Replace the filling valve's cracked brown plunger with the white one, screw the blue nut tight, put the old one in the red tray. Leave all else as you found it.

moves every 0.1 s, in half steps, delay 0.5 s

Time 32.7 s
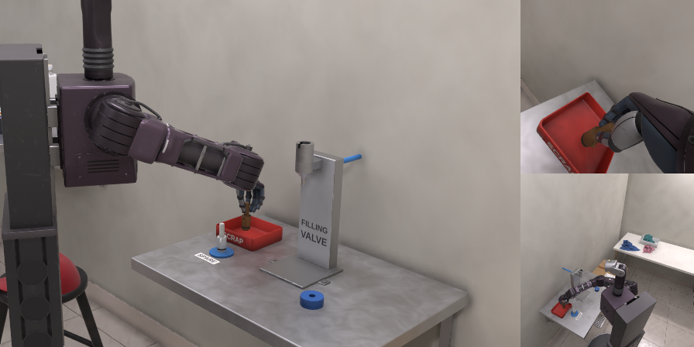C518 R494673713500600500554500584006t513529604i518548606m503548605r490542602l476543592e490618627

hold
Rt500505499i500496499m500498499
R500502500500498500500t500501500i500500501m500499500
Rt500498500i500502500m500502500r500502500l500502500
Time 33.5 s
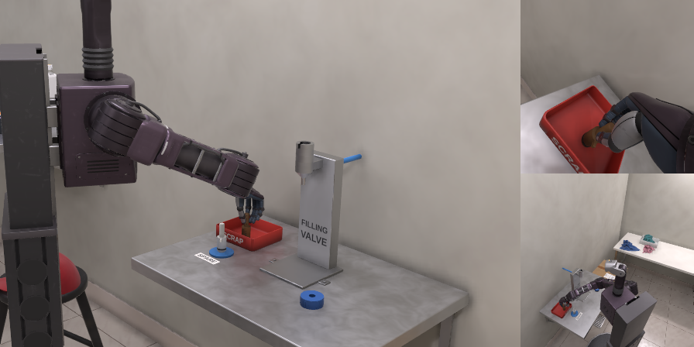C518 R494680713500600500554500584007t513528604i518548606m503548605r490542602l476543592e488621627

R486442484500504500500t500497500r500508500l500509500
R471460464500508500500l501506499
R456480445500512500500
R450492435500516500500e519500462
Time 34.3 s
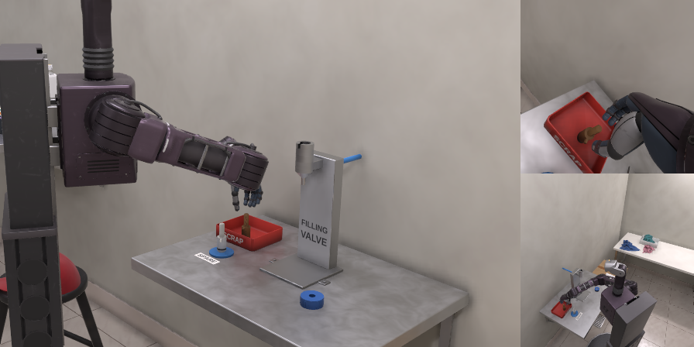C518 R490667708500600500557500582034t513516604i518563605m503563605r489563602l476563592e493616623

R481500477498506501500e506484500
R490500489e503492501
Re502496499
R498500501500500500500
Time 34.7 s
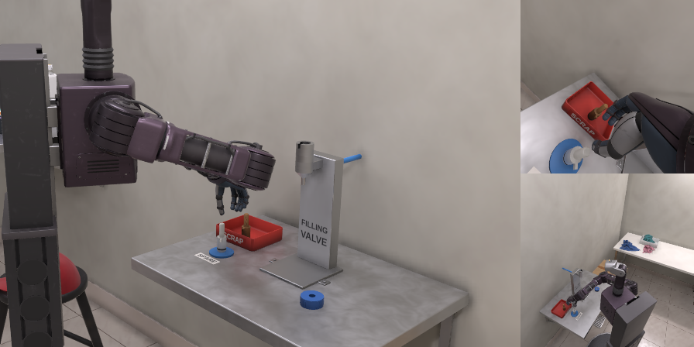C518 R481666695500600500565499576034t513516604i518563605m503563605r489563602l476565592e497614617

hold
hold
R498520501t500502500m500499500r500496500l500496500e499498504
R498540501t500507499i499497500m500498500e498494511
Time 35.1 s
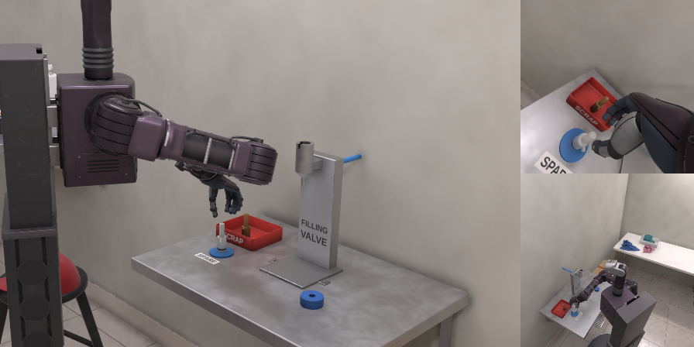C518 R478666691500600500568500573034t513516604i518563605m503563605r489563602l476565592e498611617

R498550501t500502500i499500500m500499500e496498512
R498548501t500505500i500497500m500498500e492508509
R497540499t500500501i500497500m500497500
R497528499t500503500i500498500m500499500
R498514501t500499500i500498500m500498500
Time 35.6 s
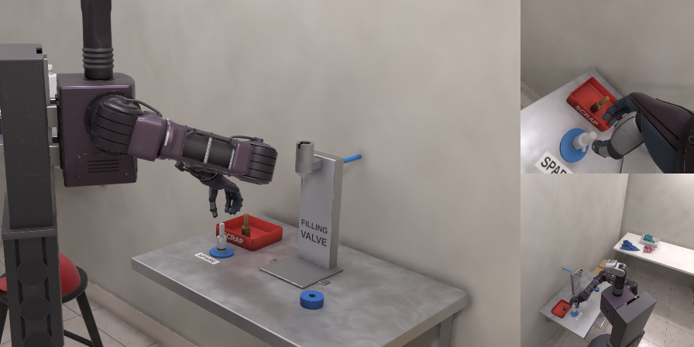C518 R478668691500600500568500573034t513516604i518563605m503563605r489562602l476564592e498610617

hold
hold
hold
Rt500505500i500496500m500495500r500494500l500495500
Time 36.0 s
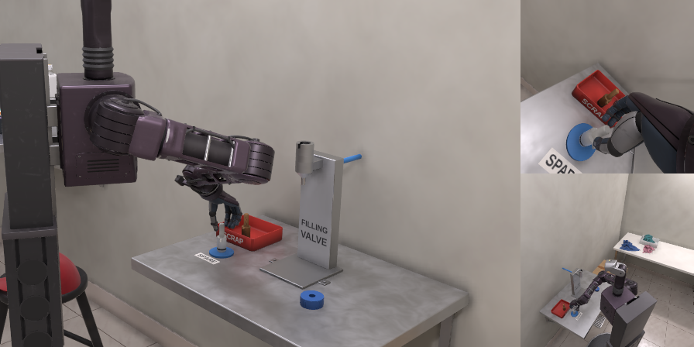C518 R478677691500600500568500573026t513521604i518560605m503560605r489559602l476561592e497611619

Rt500505500
R500500500500498500500i500496500m500495500r500494500l501495500
Rt500504500i500496500m500495500r500494500l501495500
Rt500504500i500496500m500495500r500494500l500495500
Rt500504500i500496500m500495500r500494500l500495500
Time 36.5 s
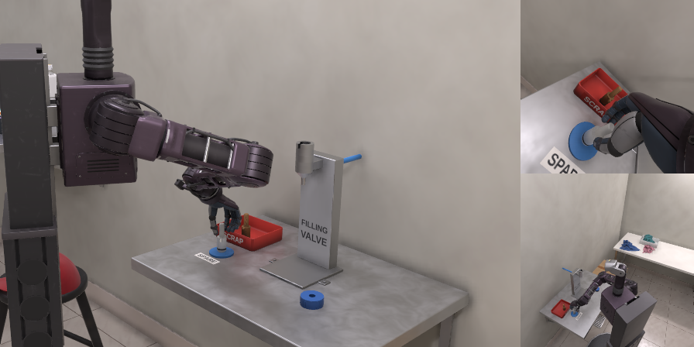C518 R478679691500600500568500573025t513520604i518558605m503559605r489559602l476561592e496613619

R498500501500498500500t500504500i500495500m500495500r500494500l500495500
Rt499500500i500495500m500494500r500494500l500495500
Rt500502499i500499499m500499499r500498499l500495500
Rt500508498i500499499m501499499
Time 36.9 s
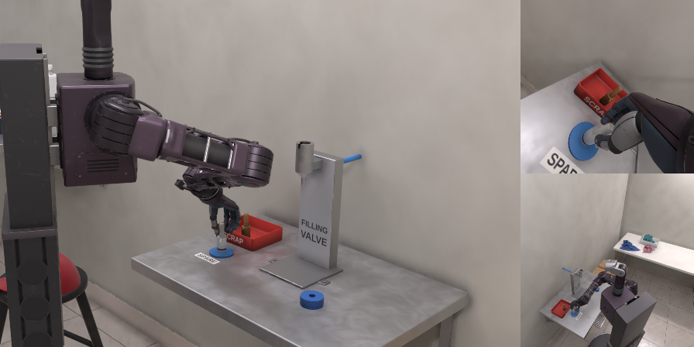C518 R478679691500600500567500574015t513525604i518554605m503553605r489552603l477555592e496613619

R498500501500498500500t501514496i500498499
R500494500t501514495i500495498m501497498
R500470500t501511496i499494498m500495498
R500440500i499492497m500493497r500499500
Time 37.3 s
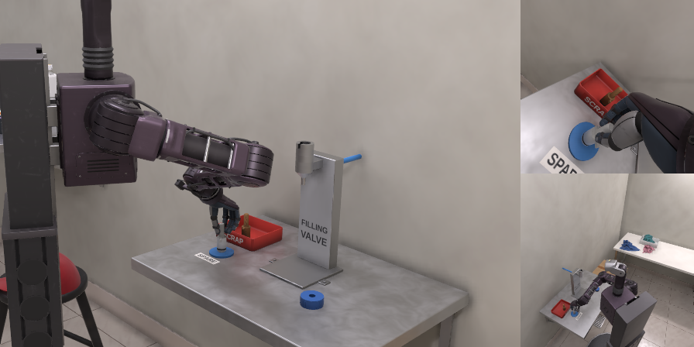C518 R478679691500600500567500574008t513527605i518549606m503548606r489544603l477548592e497612619

R505418496500504500500e520422508
R514408491500508500500t500510497e520392510
R526394485500514500500e516366505
R538384481500520500500e508356493
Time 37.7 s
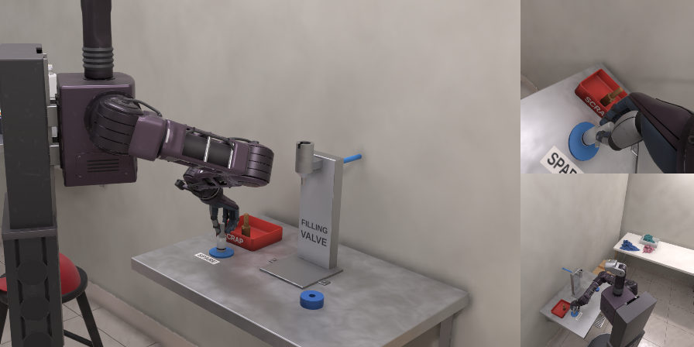C518 R478679691500600500566500575007t513531604i518551605m504550606r489544602l477545592e497612619

R543376477498524501500e500360481
R545372476498526501500e490364472
R545374476498526501500e483380463
R545374476499524498500e476386460
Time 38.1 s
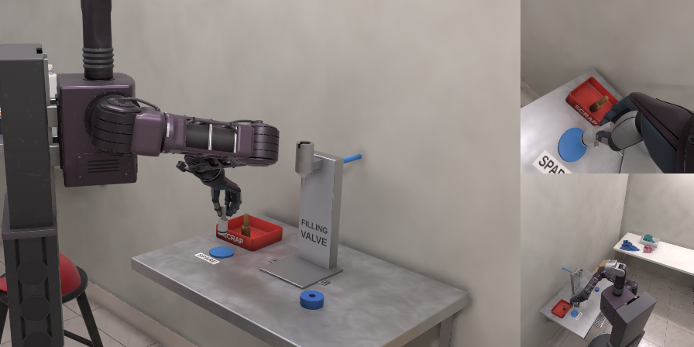C518 R479664690500600500568500573006t514530604i517550605m503548605r489543602l477545592e500598619

R545374476499524498500e469396458
R545374476500524500500e460400459
R545374476500524500500e457410460
R545378476500524500500e456422464
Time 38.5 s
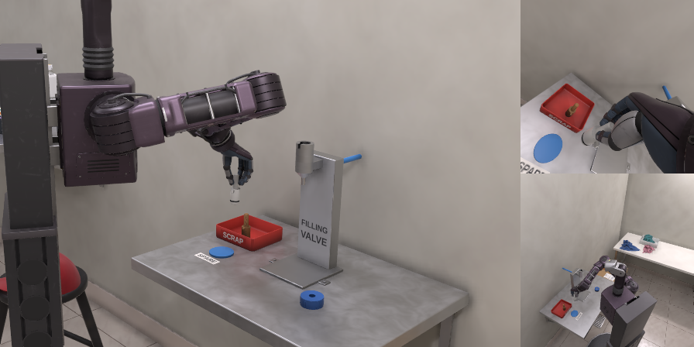C518 R488640686500600500579500562006t514530604i517550605m503548605r489543602l477545592e501570616

R553394471498526501500e461440467
R564418465498526501500e467454471
R575450459499524498500e479472476
R579478458499522498500e499494477
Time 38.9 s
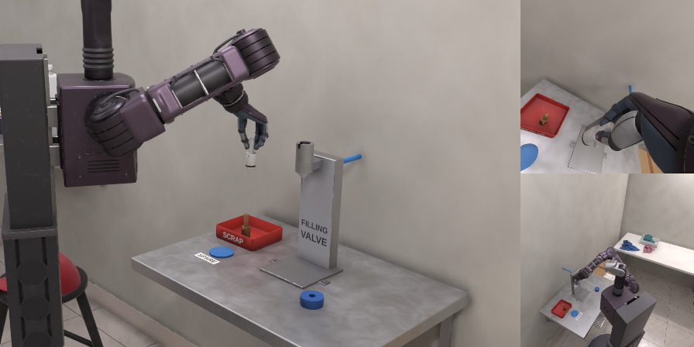C518 R498614681500600500588500547006t514530604i517550605m503548605r489543602l477545592e495548607

R577498461500518500500e512510481
R568508464500516500500t498511496i500493498m501495498
R550508474499512498500
R532504483499508498500
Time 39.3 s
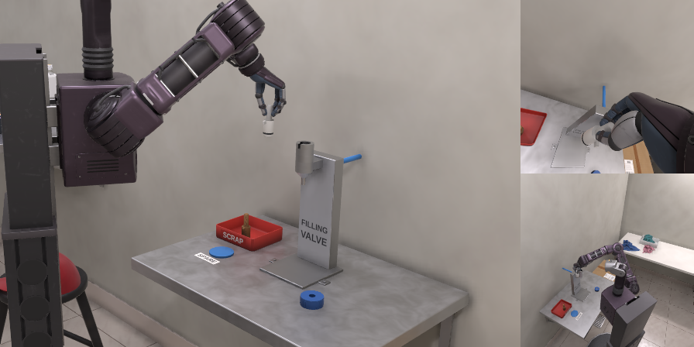C518 R509592675499600500595501531006t514530604i517550605m503548605r489543602l477545592e487535600

R516502492
hold
hold
hold
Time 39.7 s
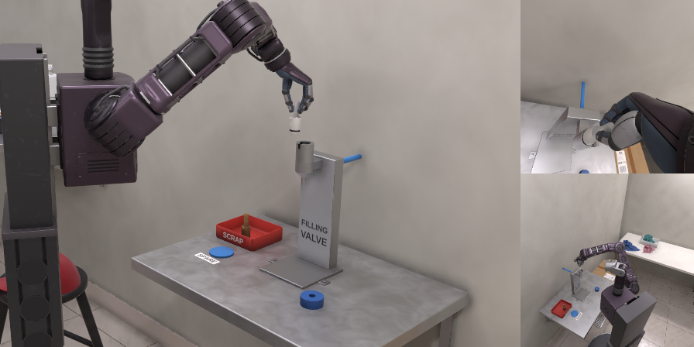C518 R524590666499600500598501518006t514530604i518550605m503548605r489543602l477545592e488535596

hold
R496498501500502500500t500511496i499494498
R496500501499500498500
R494506502498494494500
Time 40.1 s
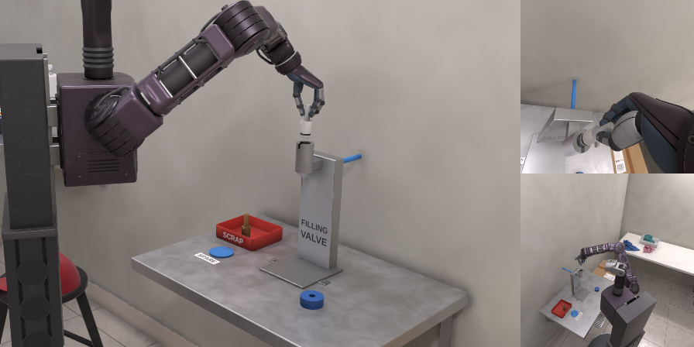C518 R529591664500600500599500514006t513530604i518549605m504548606r489543602l477545592e489537595

R492514503497490492500
R494522502498492494500
R496526501499494498500
R496528501
R498528501
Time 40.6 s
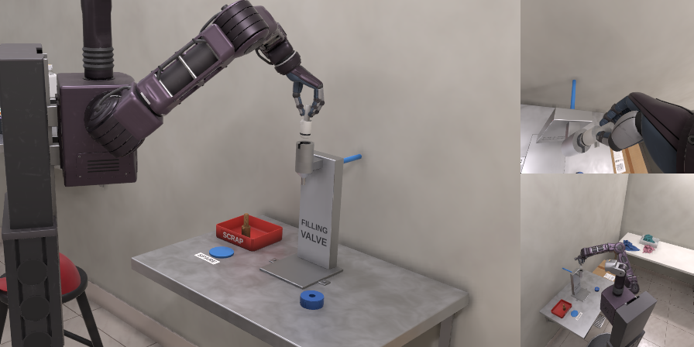C518 R529591664501600500599499514006t513530604i518549605m504548606r489543602l477545592e489536595

R496530501
R496528501
R496524501t501511497m500494497
R498522501
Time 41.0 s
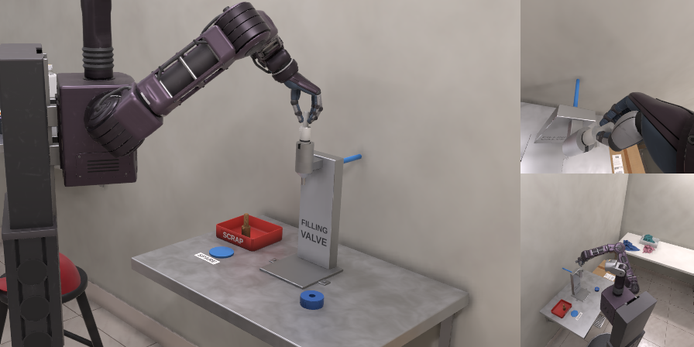C518 R529596664504600499598497520006t513530604i518549605m504548606r489543602l477545592e490537594

R498518501
R498514501
R499510503
hold
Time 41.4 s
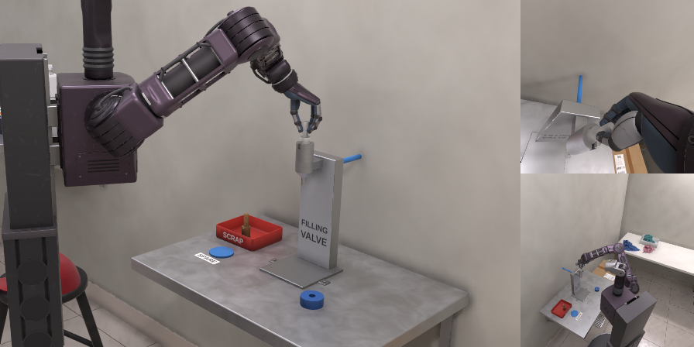C518 R529602664504600499598497520006t513530604i518549605m504548606r489543602l477545592e492540595

R496502501
hold
hold
hold
